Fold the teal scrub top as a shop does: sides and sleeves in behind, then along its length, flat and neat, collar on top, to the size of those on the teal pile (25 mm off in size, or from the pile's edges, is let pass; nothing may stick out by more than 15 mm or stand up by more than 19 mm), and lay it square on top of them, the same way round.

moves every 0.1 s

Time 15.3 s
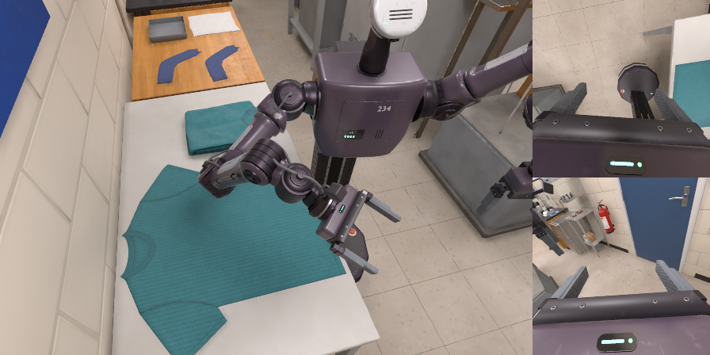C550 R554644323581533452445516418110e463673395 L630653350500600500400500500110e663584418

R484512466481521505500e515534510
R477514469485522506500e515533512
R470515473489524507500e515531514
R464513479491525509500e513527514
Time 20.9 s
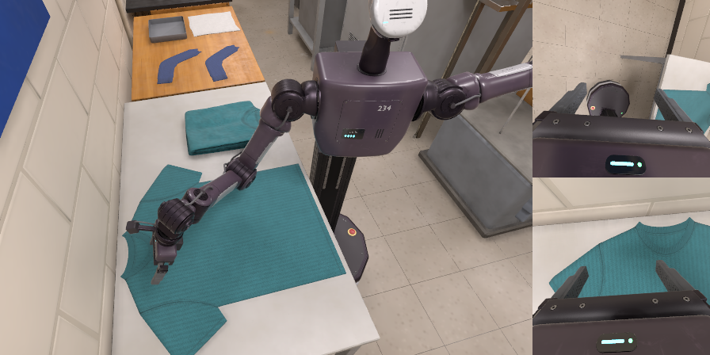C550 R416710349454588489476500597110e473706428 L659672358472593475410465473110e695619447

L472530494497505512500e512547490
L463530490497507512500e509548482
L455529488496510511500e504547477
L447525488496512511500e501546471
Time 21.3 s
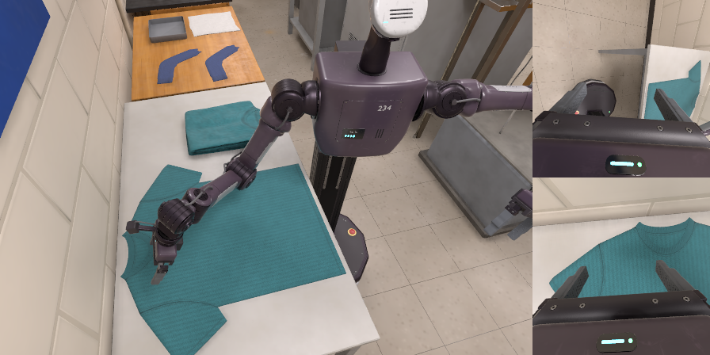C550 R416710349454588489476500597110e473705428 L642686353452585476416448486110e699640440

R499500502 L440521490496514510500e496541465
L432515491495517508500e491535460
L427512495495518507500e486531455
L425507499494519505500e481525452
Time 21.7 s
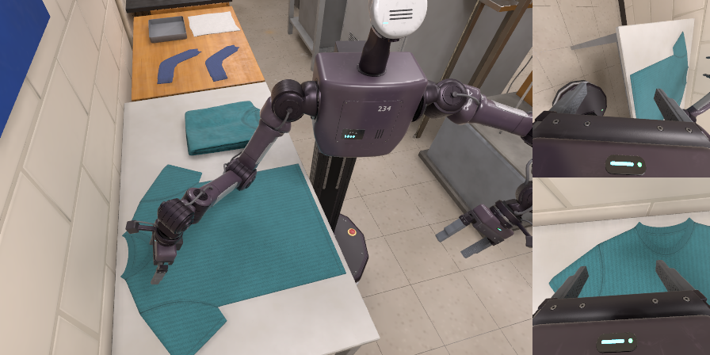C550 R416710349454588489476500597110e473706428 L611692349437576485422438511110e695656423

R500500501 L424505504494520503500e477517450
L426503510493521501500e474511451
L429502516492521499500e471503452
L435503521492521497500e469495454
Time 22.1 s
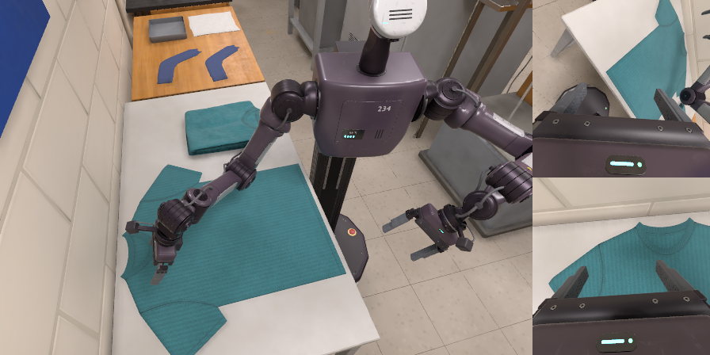C550 R416710349454588489476500597110e473706428 L579694355435576498431441542110e683661401

L441504525491521496500e466492457
L448506527490520495500e466487462
L456509528490519493500e466482466
L465511527490518492500e464479469
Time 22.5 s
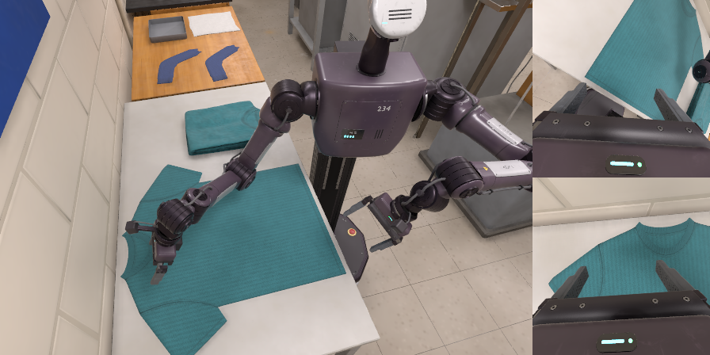C550 R415710350454588489476500597110e473706428 L557698366443582505443456569110e668655384

L472513526490517491500e465478474
L479515524490516491500e467477479
L485516521490515491500e468477482
L491516518490514491500e470478487
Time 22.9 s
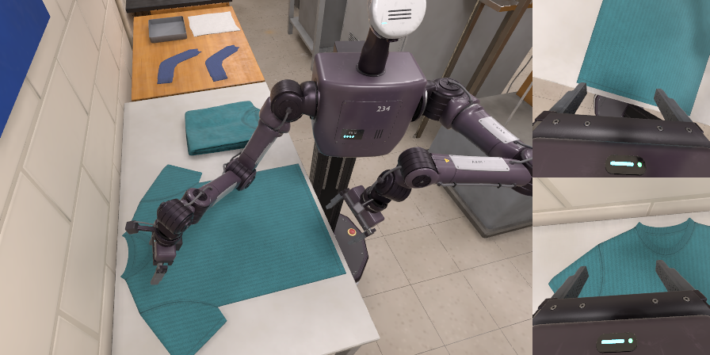C550 R415710350454588489476500597110e473706428 L547705376456590504457475587110e653645375

L495515514491512491500e471477490
L499515511492510491500e474480492
L501513508492509492500e478484494
L503512506493508493500e482485496
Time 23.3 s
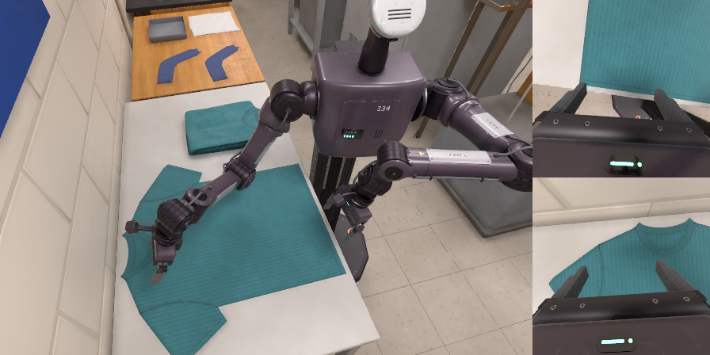C550 R415710350454588489476500597110e473705428 L547712380469595498469492595110e642636371

L504510505494506494500e483486498
L503507503496505496500e487489499
L503505502497504497500e492494499
L503503501498502498500e493496500
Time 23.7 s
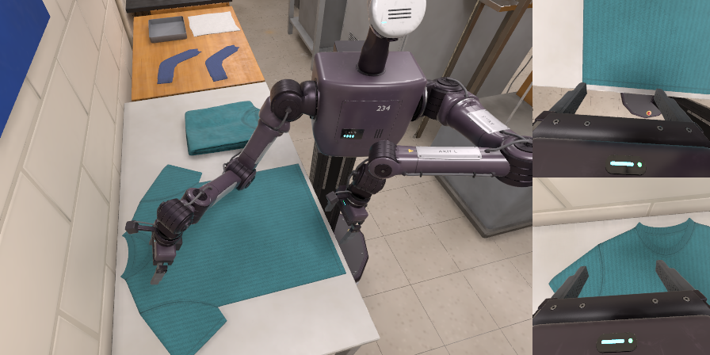C550 R415710349454588489476500597110e473705428 L548715381474597494476499597110e636631371

hold
hold
hold
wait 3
L502499502
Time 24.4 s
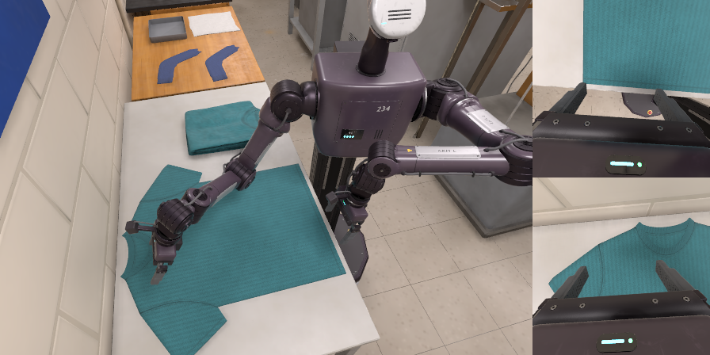C550 R415710349454588489476500597110e473706428 L548715381475597494476499597110e635630371

hold
hold
hold
R498501501500500499460 L501501502499500500460
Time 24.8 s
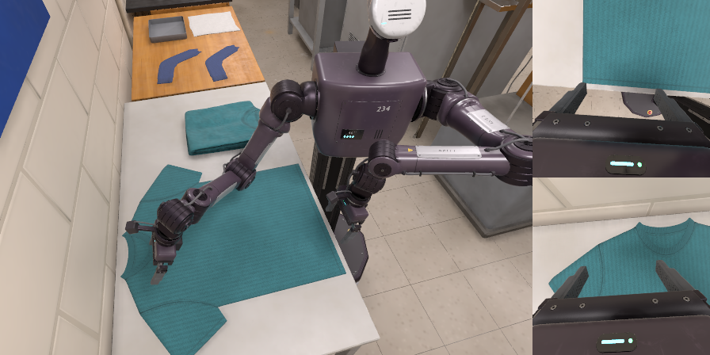C550 R415710349455588489476500597110e473706428 L548715381475597494476500597110e636630371

R495504500500500498460 L500503502499500499460
R491508498501500497460 L500505502500500499460
R487512497501500495460 L500507502
R484515497501500494460 L500510503500500499460
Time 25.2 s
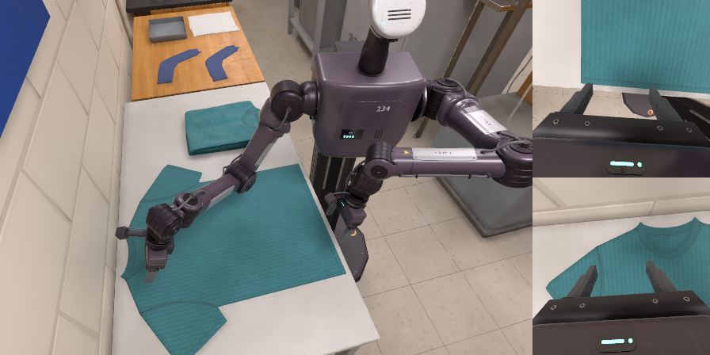C550 R410715348460591490476500597071e473705425 L548718382476597494476500597083e634631370

R484517497502500494462 L500513503500500499460
R485518498502500494500 L501515503500500499464
R486518498501500494500 L501515503500500499500
R487519498501500494500 L501516502500500499500
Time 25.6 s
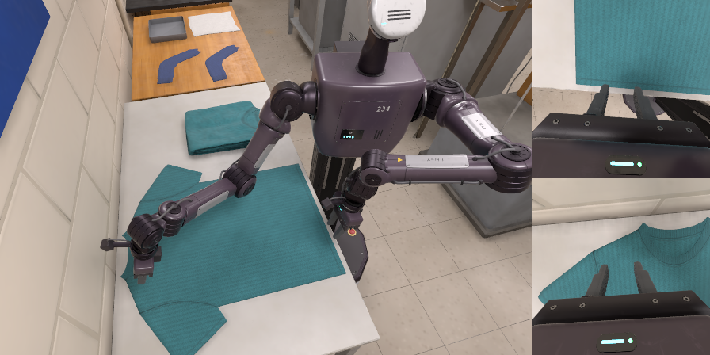C550 R403724347470595492476500597040e473703419 L548725382478597494476500597040e631635369

R488519498501500494500 L501517502500500499500
R490520498501500494500 L500517502500500499500
R491520498501500495500 L501518501500500498500
R493520499501500496500 L502520501501500498500
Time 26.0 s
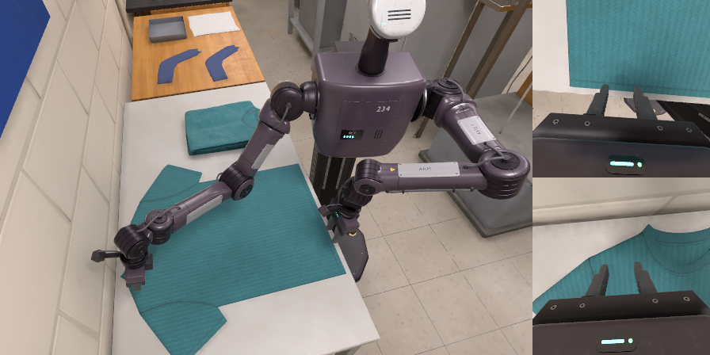C550 R399732346478597494476500597040e471699414 L547732382480598494476501597040e629639369

R494521500501500497500 L502521502501500498500e491509499
R495520500501500497500 L502520501
R496517500 L502519501500500499500
R498513500500500499500 L502515502
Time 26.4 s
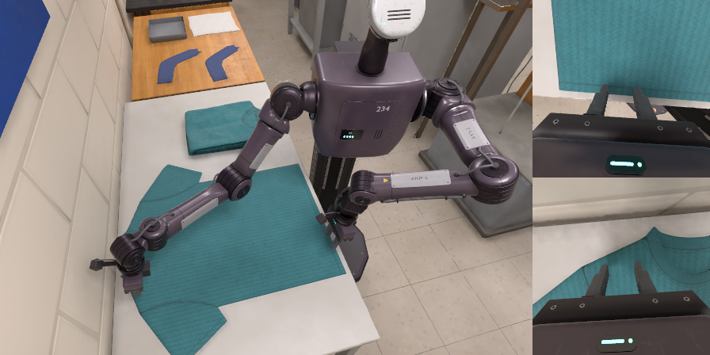C550 R396743345482598496476500597040e470697411 L548743383483598496476500597040e626644369

R500508501500500499500 L501509501500500499500
R500502501 L502504501
hold
hold
hold
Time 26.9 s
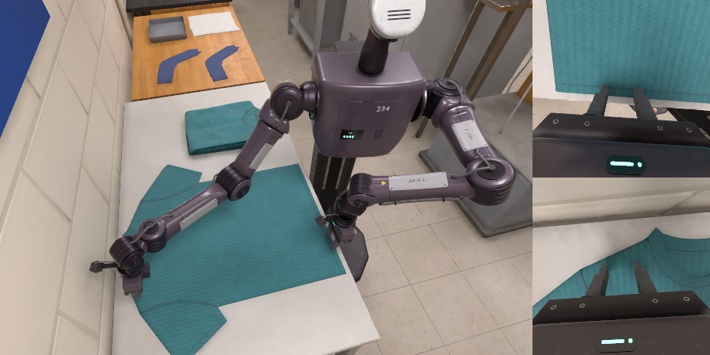C550 R395744345483598496476500597040e470696411 L548744383484599496476500597040e625646369

R502500501 L501500501
L501501501
R501501501 L500502501
hold
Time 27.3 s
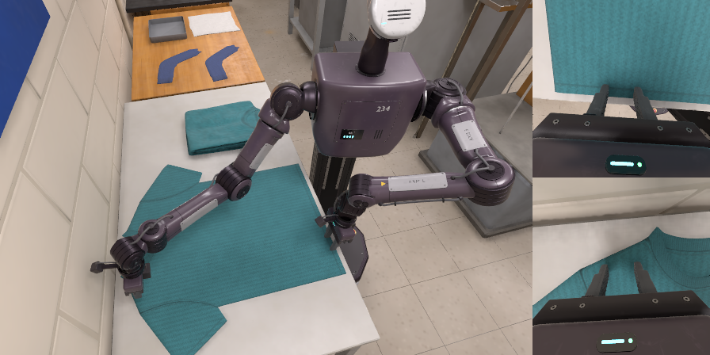C550 R395745345483598496476500597040e470696411 L548745383484599496476500597040e625646369

L500501501
R501500502 L501501501
R501501502
R501500501 L501500501
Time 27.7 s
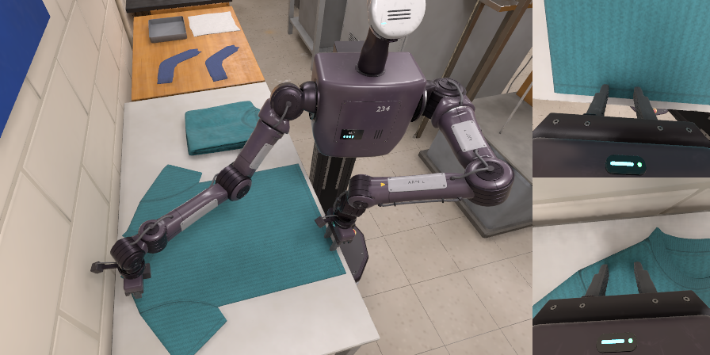C550 R395746345483598496476500597040e470696411 L548746383484599496476500597040e625646369

R501500501 L500501501
R500501501 L500502501
hold
R501499501 L501500501
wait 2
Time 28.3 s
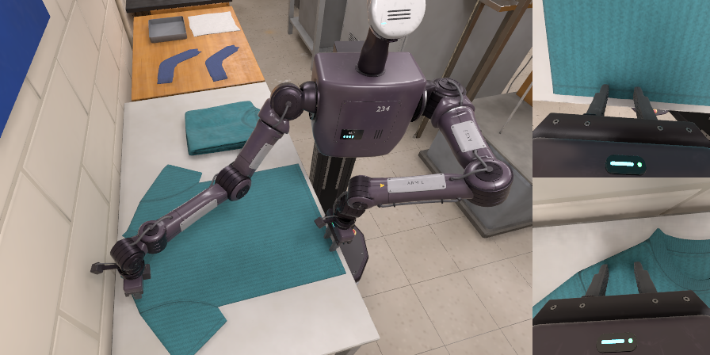C550 R395746345483598496476500597040e469696411 L548746382484599496476500597040e624647369

R501500501 L501500501
R501501501 L501501501
R501502501
R501502501 L500501501
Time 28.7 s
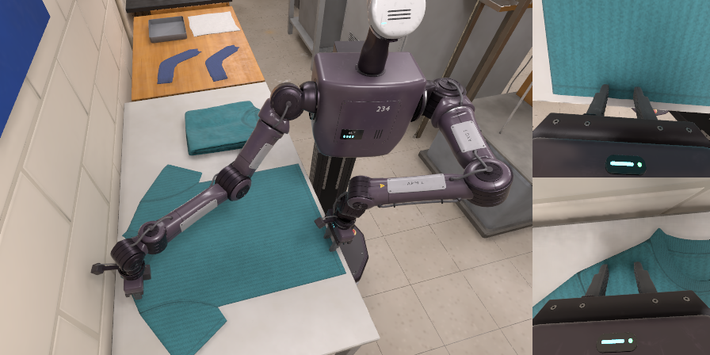C550 R395747345483598496476500597040e469696411 L548747382484599496476500597040e624647369

R500503501
R500503501
L500502501
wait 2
R501504501
hold
R501503501
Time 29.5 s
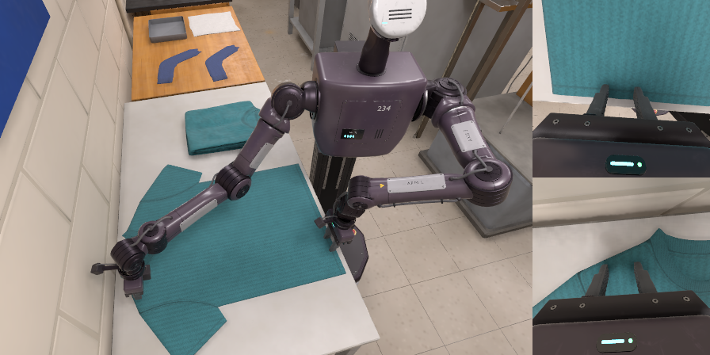C550 R395747345483598496476500597040e469695410 L548747383484599496476500597040e624647369

L500503501
hold
L501502501
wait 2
R501504501500500500497 L500502501500500500497
R501503501
hold
R501503501500500500496 L500502501500500500496
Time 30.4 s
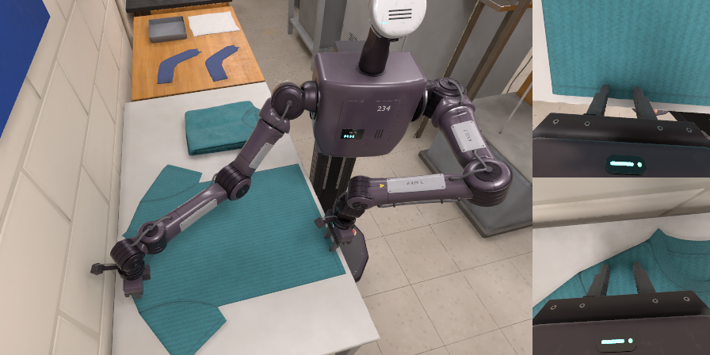C550 R395747345483598496476500597037e469695410 L548747383484599496476500597038e624647369

L500502501500500500508
R502504501500500500497 L501502500500500500497
hold
R502503501500500500497
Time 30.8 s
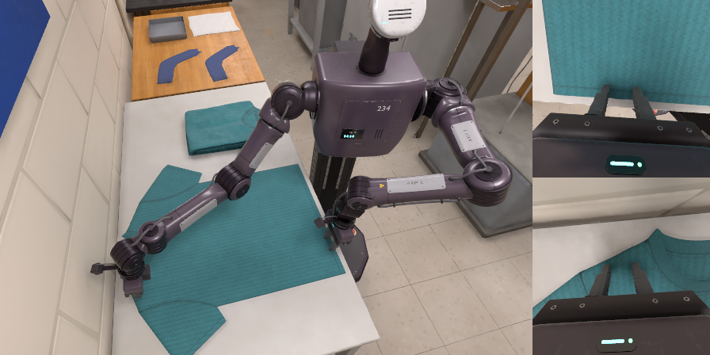C550 R395747345483598496476500597034e469695410 L548747383484599496476500597038e624647369

hold
R502504501500500500497 L501502501500500500497
L501503501
R502504501500500500497 L501503501500500500497
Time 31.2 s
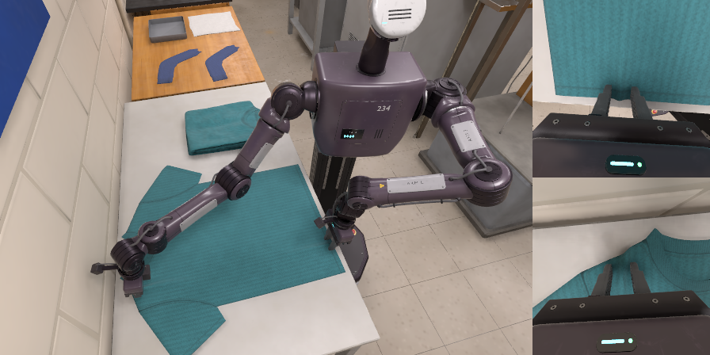C550 R395747345483598496476500597025e469695410 L548747383483599496476500597028e624647369

hold
R502504501500500499497 L501502501500500500497
hold
R502504501500500500497 L501503500500500500497
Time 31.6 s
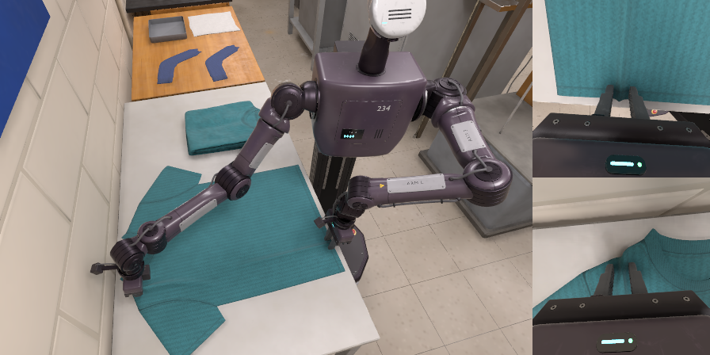C550 R395747345483598496477500597023e469695410 L548747383483599496476500597025e624647369

hold
R502504501500499500497 L501502500500499500497
hold
R502503501500500499497 L501503501500500500497
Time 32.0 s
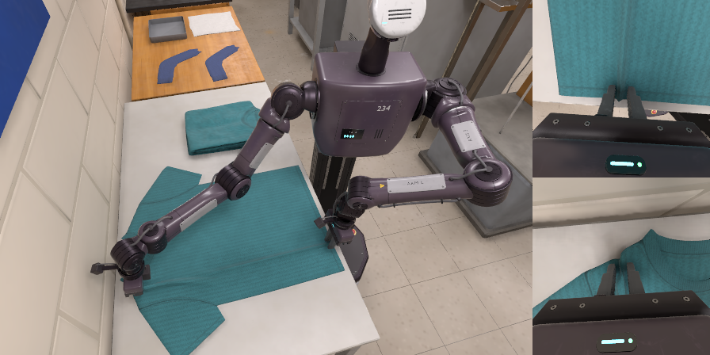C550 R395747345483598495476500597015e469695410 L548747383483598496476500597016e624647369

hold
R502504501500500500497 L501502501500500500497
hold
R502503502501500500497 L501502500500500500497
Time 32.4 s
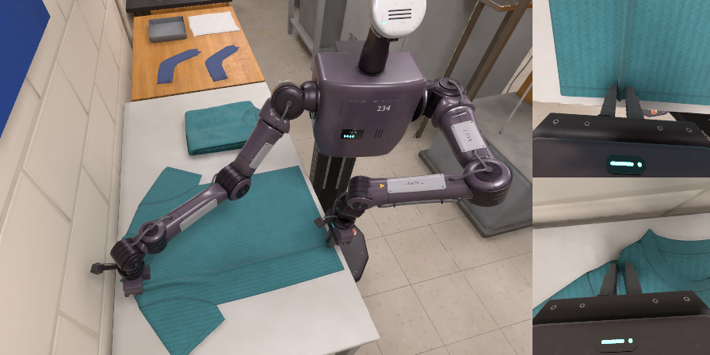C550 R395747345483598495476500597010e469695410 L547747383483598496476500597011e624647369

hold
R502504501500500500497 L501502500500500500497
hold
L501502501500500500497
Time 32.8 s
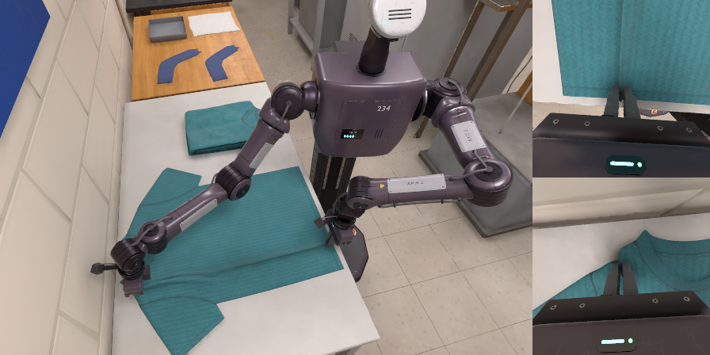C550 R395747345483598495476500597005e469695410 L547747382483598496476500597004e624647369

hold
L501503501
hold
R502503501 L501502501
L501502501500500500508
hold
R502504502
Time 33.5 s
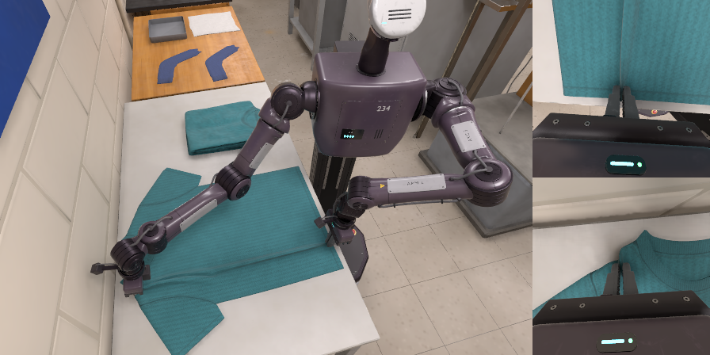C550 R395747345483598496476500597005e469695410 L547747383483598496476500597005e624647369

L501502501500500500508
hold
hold
L501503501
hold
R502504501 L501502501
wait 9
R502504501500500499497 L501503501500500500504
hold
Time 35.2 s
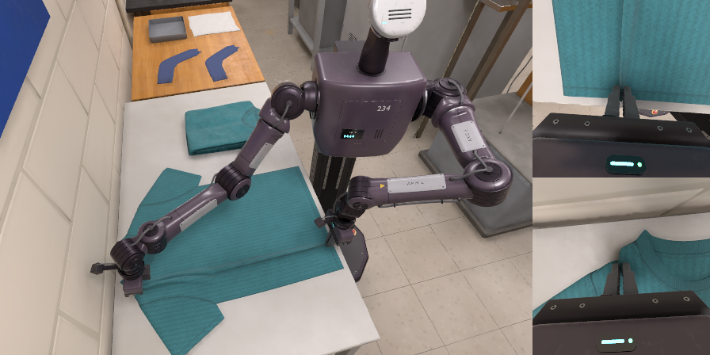C550 R395747345483598495477501597005e469695410 L547747383483598495476500597005e624647369

hold
R502504501500500500504
L501502501500499500504
R502504502501499500504
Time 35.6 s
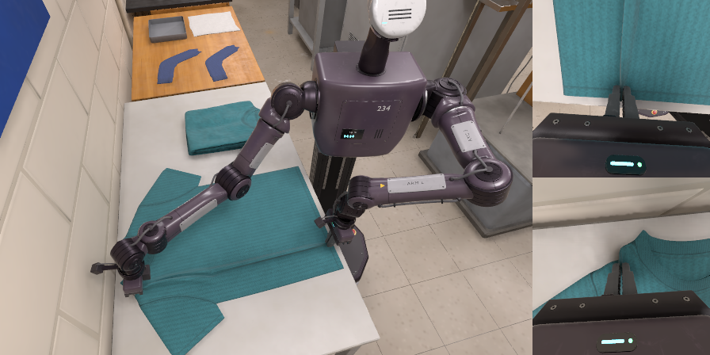C550 R395747345483598495477501597003e469695410 L547747383483598495476501597004e624647369

hold
hold
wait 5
R502501501 L501500501
R502497501 L501496501
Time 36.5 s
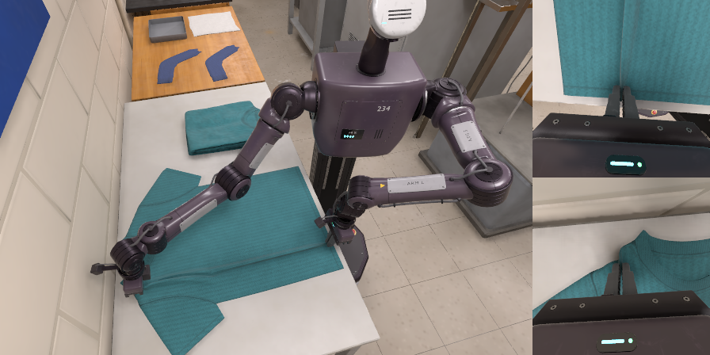C550 R395747345483598496476500597003e469695410 L548746383483598495476500597004e624647369

R502490501 L501490500
R502483501 L502485500500501500500
R502478501499500500500 L502481500
R502476500 L502479499
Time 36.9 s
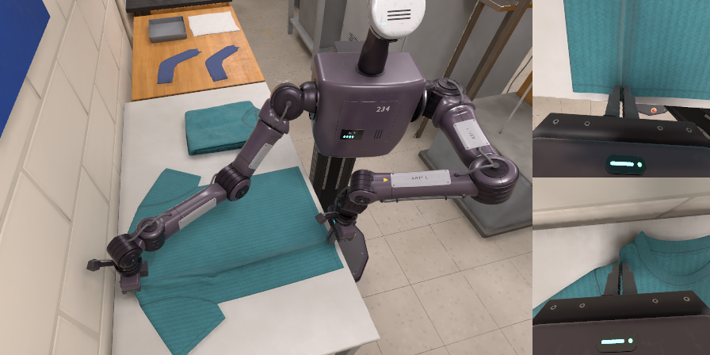C550 R395740344483598495476500597003e469695410 L548739382483598496477500597004e626644369

R502476499498500501500 L502478499499500500500
R502477498497501501500 L501478498498500500500
R502478498496501501500 L502479497498500500500e500484501
R502477498496500502500 L503479497498500500500
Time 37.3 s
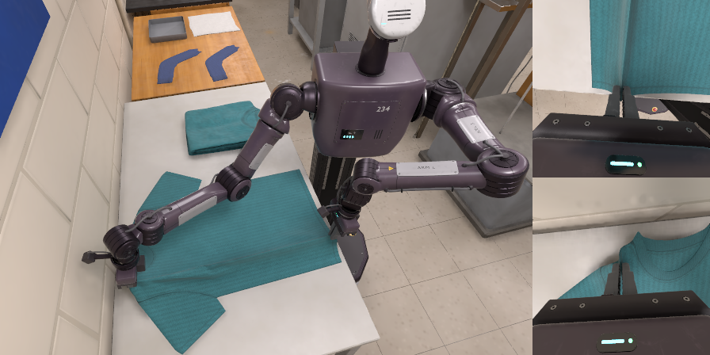C550 R395730343482598491477505597003e469695410 L548730380483598493476503597004e627638369

R503476497496500502500 L504478497497500500500
R504476496497500502500 L504478496
R504477495497500502500 L504478495498500500500
R504478495496500502500 L504478494497500500500
